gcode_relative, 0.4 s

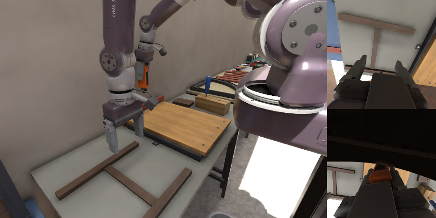R 600 -17 234, 19 6 -98, 34 -94 1, 46. L 376 285 134, 1 0 -100, -1 -100 0, 84. Base. Camera 59 528 406, 55 -72 -41, -80 -60 -1

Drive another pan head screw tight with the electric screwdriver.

T1 G91 G1 X0.0 Y-0.5 Z-3.1 A0.0 B0.0 C0.0 S36.1
T2 G91 G1 X-0.1 Y0.4 Z-0.1
